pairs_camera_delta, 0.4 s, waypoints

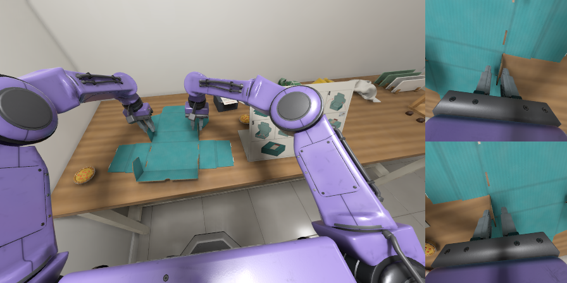R -74 -70 662, -9 63 77, -99 -2 -11, 24. L -293 -60 654, 10 62 78, -99 11 4, 24. Base. Camera 542, 0 -63 -78

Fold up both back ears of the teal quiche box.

R: position x=+3 y=+0 z=-1 rotation rx=-0.1 ry=+0.5 rz=-0.4 | L: position x=-3 y=+0 z=-1 rotation rx=+0.0 ry=-0.8 rz=+0.6 | base forward=+0 left=+0 turn_left=+0.0
